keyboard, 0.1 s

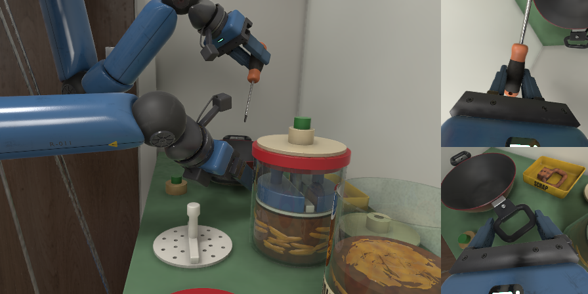R 25 193 586, 48 57 67, 81 0 -58, 83. L 84 -27 771, 75 52 41, -63 35 70, 33. Base. Camera 252, 1 23 97, 100 -3 0

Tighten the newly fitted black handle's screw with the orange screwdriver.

R> x9 L> a4 s11 i2 e3 l2 x33
